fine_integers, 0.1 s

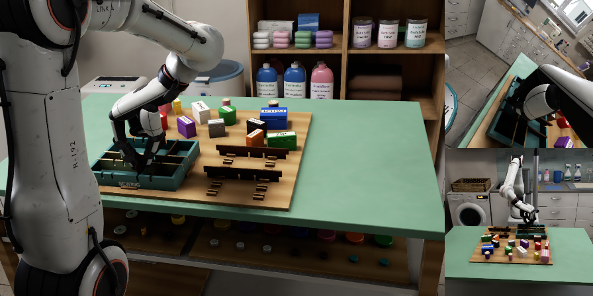R 473 91 69, 1 8 -100, 0 100 8, 0, tips 21 56 176, 33 76 178, 10 76 177, -15 61 79, -31 59 72. Base. Camera -332 -343 559, 84 26 -47, 25 -97 -8
47340,9107,6879,-11,31333,1181,0,2124,5555,17604,3323,7563,17787,964,7551,17745,-1464,6126,7934,-3133,5943,7222,0,0,0

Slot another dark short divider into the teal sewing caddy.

47510,9341,6019,-7,31318,1180,0,2311,7181,17058,3148,6713,17474,861,6698,17340,-1499,6176,7892,-3067,5934,7224,-10,-6,-1
